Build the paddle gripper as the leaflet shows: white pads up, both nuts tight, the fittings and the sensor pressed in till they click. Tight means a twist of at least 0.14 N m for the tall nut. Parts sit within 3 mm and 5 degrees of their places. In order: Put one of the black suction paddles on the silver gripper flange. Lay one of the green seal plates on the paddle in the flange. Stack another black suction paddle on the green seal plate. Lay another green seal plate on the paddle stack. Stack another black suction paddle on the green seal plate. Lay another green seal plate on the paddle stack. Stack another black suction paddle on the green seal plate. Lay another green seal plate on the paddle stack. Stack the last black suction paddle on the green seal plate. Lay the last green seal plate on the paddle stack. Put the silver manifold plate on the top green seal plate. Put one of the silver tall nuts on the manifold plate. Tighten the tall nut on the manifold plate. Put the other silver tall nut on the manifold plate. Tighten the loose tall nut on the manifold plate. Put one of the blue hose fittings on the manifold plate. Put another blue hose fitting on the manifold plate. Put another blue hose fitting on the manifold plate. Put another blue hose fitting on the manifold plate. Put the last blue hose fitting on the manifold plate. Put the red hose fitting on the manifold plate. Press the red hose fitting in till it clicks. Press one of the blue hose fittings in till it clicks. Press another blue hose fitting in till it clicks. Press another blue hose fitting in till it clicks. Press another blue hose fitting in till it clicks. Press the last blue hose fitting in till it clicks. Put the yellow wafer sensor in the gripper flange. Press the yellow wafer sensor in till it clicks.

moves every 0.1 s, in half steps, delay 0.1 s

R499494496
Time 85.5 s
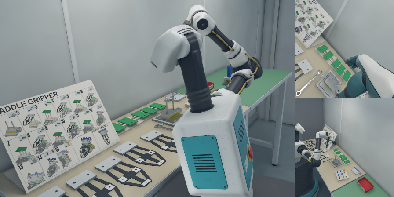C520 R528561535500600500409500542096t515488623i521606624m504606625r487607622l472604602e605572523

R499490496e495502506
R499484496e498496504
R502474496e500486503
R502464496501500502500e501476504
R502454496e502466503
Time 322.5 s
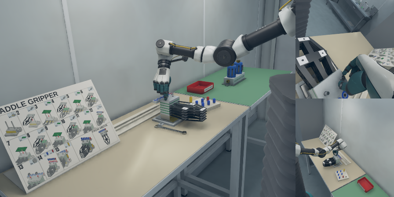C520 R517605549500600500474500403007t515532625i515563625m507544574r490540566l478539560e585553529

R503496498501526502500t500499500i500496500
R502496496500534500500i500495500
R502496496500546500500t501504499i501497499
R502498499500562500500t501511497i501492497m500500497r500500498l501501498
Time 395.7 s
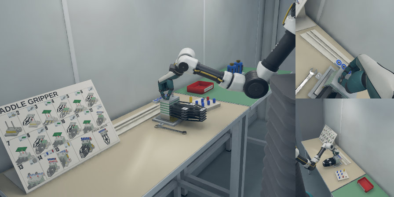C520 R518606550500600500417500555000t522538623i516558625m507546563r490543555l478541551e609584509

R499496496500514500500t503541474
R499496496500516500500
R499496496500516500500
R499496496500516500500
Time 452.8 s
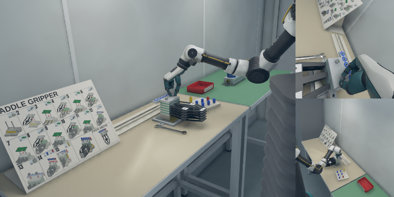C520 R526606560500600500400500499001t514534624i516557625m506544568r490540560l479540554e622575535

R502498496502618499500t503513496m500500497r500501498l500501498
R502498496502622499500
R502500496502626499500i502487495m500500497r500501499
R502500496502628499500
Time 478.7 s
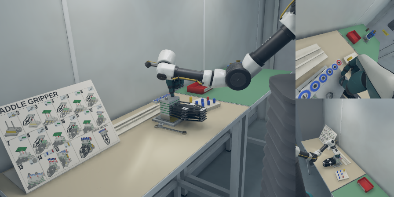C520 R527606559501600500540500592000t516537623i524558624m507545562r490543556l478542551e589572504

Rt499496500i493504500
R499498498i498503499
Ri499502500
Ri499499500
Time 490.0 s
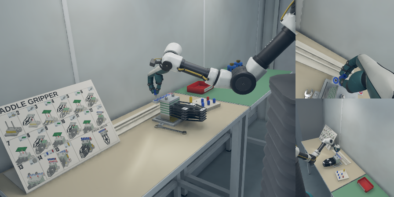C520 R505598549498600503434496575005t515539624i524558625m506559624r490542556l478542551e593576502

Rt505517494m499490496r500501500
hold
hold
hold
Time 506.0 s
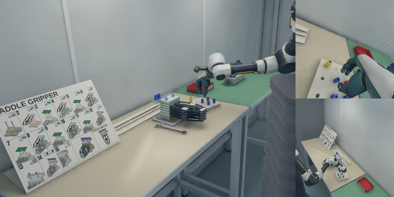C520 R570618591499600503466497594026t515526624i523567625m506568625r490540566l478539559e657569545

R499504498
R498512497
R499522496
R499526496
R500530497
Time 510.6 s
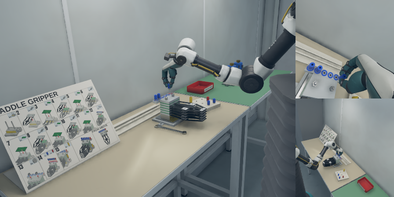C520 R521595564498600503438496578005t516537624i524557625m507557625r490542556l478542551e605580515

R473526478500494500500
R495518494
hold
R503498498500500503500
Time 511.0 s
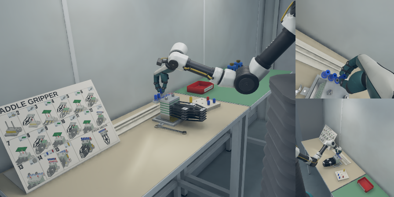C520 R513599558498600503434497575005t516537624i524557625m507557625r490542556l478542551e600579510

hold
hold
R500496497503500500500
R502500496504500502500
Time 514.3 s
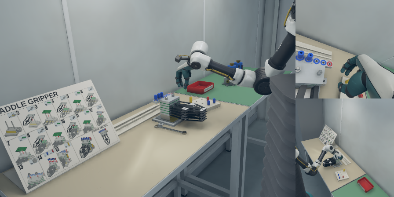C520 R543599570496600505459493591027t515526624i524567625m506568625r490540565l478539558e626584523

R616550539498534497500
R609554537498534497500
R596562532498528497500
R571562524498522497500
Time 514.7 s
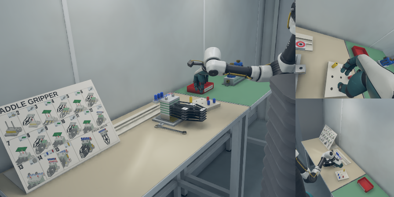C520 R566609578498600505481495598027t515526624i524567625m506568625r490540566l479539560e649579535

R544554514499514498500
R519540505
R504520499
hold
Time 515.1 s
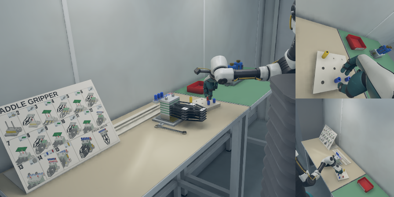C520 R576620582499600504491496600027t515526624i524567625m506568625r490540566l479539560e658577536

R499498498
hold
R499498498
R499502498
R498508497499500498500
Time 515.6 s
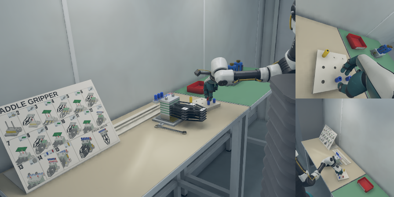C520 R576621582500600504491496600027t515526624i524567625m506568625r490540566l479539560e658577536

R498516497
R498524497
R499524498
R499516498
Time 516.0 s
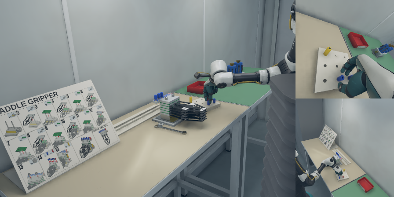C520 R576625582500600503491497600027t515526624i524567625m506568625r490540566l479539560e657579533

R499506498
R499500498
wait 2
Rt500504500i500496500m500496500
hold
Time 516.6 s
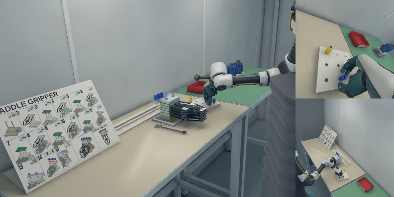C520 R576627582500600503491497600026t515526624i524567625m506568625r490540566l479539560e656580532

Rt500504500i500496500m500496500
Rt500503500i500496500m500496500
Rt500503500i500496500m500496500
Rt500503500i500495500m500496500
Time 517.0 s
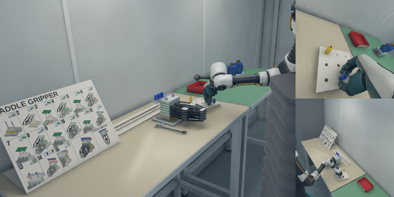C520 R576627582500600503491497600016t515531624i524562625m506562625r490540566l479539560e656580532

Rt500503500i500495500m500496500
Rt500504500i500495500m500496500
Ri500495500m500496500
Rt499500500i499498500m501500500
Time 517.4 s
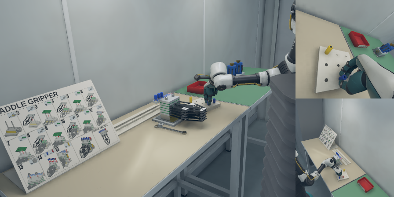C520 R576627582500600503491497600008t515534624i524557626m506558625r490540566l479539560e656580532

Rt500507498i499497499m500497499l500500499
Rt501515495i498494497m500494497r500500497l500500497
Rt503520492i498491496m499491495l501500497
Rt502518493r500500497
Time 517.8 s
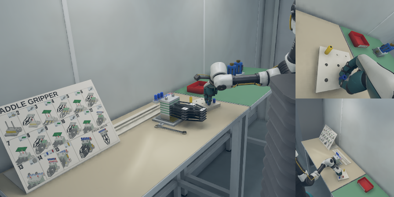C520 R576627582500600503491497600006t515536624i524556625m506557625r490540564l479539558e656580532

Rt502518493i498490496m499491495r500500497l501501497
Rm500491496
Rr500500497l500500498
Rr500500497l500500498
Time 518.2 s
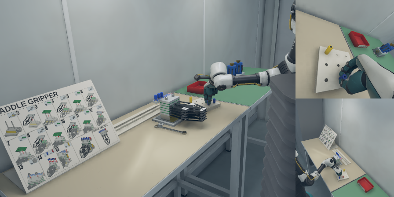C520 R576627582500600503491497600004t516537624i524555625m506557625r491540561l479540555e656580532

hold
R500494497
R499482498r499501498l500501498
R495466496
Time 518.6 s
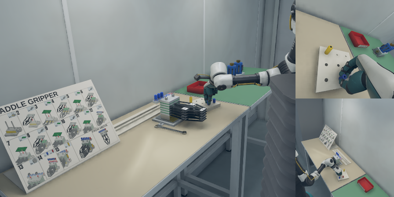C520 R576627581500600503491497600005t515537624i525555625m507557625r491540558l479540553e656580532

R480446493500496500500
R459434486500488500500
R430426478500478500500r500502499l500501499
R407424471500472500500
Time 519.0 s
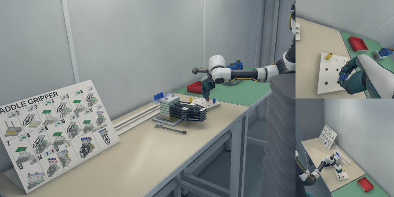C520 R571617580500600503486497599005t515537624i525555625m507557625r490541557l479541551e654578535

R390428466500468500500
R386436464500466500500
R384442463501464502500
R382446465501462502500
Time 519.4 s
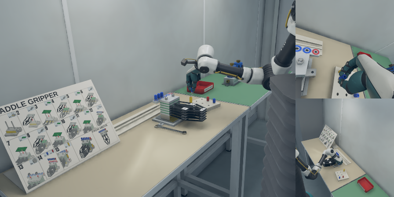C520 R551604574499600503465497594005t516537624i525555625m507557625r490543556l478541551e636583529

R381452463501462502500
R384460461501464502500
R392476462501466502500
R410494466501470502500
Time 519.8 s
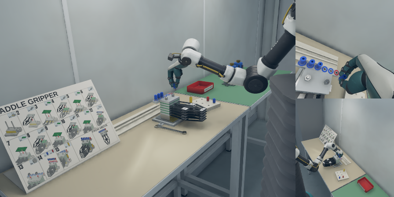C520 R527596567498600503443497582005t516537624i525555625m507557625r490543556l478541551e613582520

R443514476501480502500
R472524486501490502500
R494518495
hold
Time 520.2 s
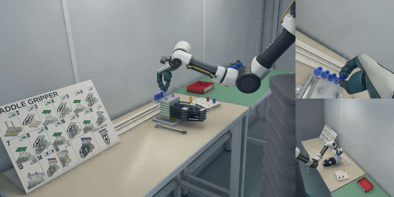C520 R516599563498600503434496575005t516537624i525555625m507557625r490543556l478541551e603579514

R503498498
hold
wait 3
R504496499
R506496498
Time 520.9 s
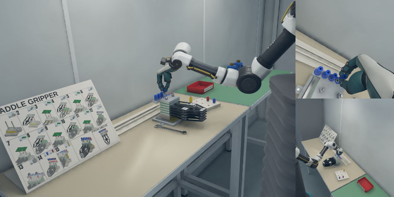C520 R517599563497600503434496575005t516537624i525555625m507557625r490543556l478541551e604580514

hold
hold
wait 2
R500500497501500502500t503517494m499490495
R502502496504500502500
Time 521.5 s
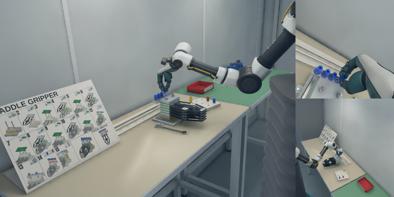C520 R517599563498600503434496575005t516537624i525555625m507557625r490543556l478541551e604580514

R502504496507500502500
R501504494
R499506496504500502500
R503508498
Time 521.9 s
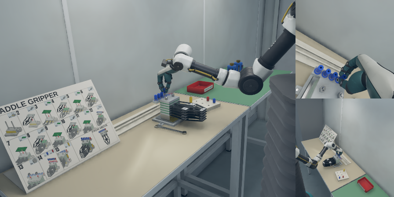C520 R517601563496600506434493575005t517536624i525555625m507556625r490543556l478541551e605581513

R502508499
R502508499
R502510496
R503508498
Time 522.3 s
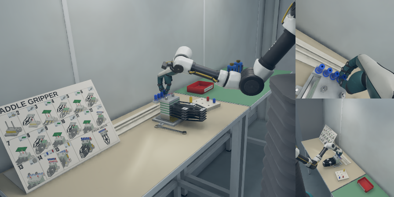C520 R517603563496600507434492575005t517536624i525555625m507556625r490543556l478541551e606581512

R502504496
R502494496t500518494
hold
hold
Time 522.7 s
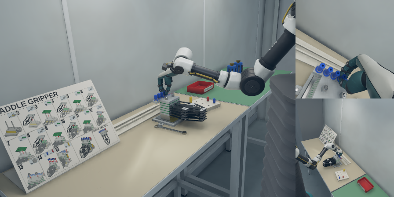C520 R517604563496600507434492575005t517536624i525555625m507556625r490543556l478541551e606582512

hold
hold
hold
Rt501512496i498494498m499493497
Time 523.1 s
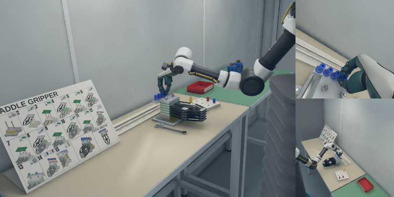C520 R517603563496600507434492575005t516536624i525555625m507557625r490543556l478541551e606582512

R500492497t500503499i500499499m500498499
Rt500498500i500501500m500502500
R503488498t500496500i500503500m500504500
R504470499t500494500i500508500m500507500r500500501l500500501
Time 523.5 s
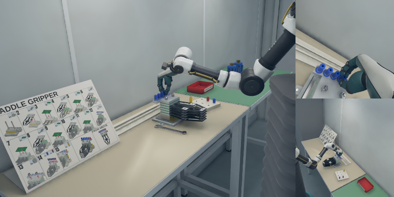C520 R517603563496600507434492575007t516535624i525557625m507558625r490543556l478541551e606581512

R512450503500504500500t500491500i500512500m500510500r500500503l500499503
R548446516498518501500t499494500i499508500m500507500r500499503l501497504
R589458530498532501500r500498506l501498505
R619484543497542502500r500499504l500499503
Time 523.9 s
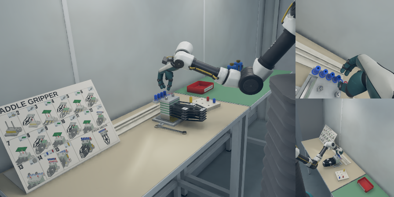C520 R520596564496600507437492577026t516527624i525567625m507567625r490542558l478540553e606581514

R627508546496546501500r500501504l500500502
R629526547496548498500r500500502l500500502
R628534545496550498500r500500502
R627538544499548498500l501500502
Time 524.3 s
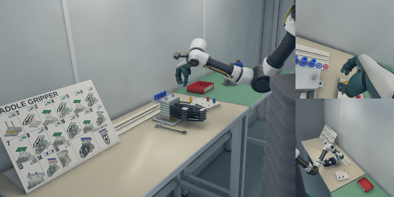C520 R543597573496600506463494592027t515526624i524568625m507568625r490542563l478539557e625583525

R627542544499548498500r500499501l501500502
R621548543498546497500r500499501
R619556543498546497500r500499501
R602564535498540497500
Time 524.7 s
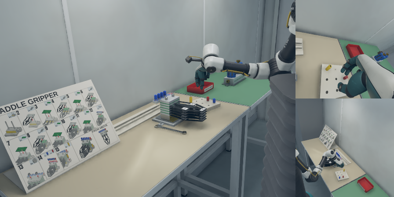C520 R568605582499600505494495600027t515526624i524568625m507568625r490541565l479539559e647577538

R581566526499532498500
R551558517499522498500
R523544507
R506524501
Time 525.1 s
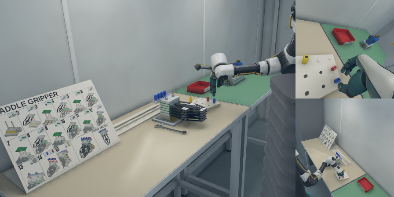C520 R585618588501600504516496599027t515526624i524568625m507568625r490540566l479539560e660571542

R500508497500500500500
R499498498
hold
hold
hold
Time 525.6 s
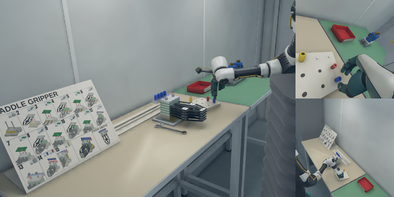C520 R586621589501600503518496598027t515526624i524568625m507568625r490540566l479539560e660572541

hold
R495498496
hold
R496498498
hold
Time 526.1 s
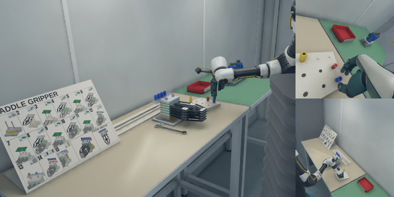C520 R585622588501600503517497598027t515526624i524568625m507568625r490540566l479539560e659573540

hold
R499496498
R499500498
R498506497
R499516496
R499522496
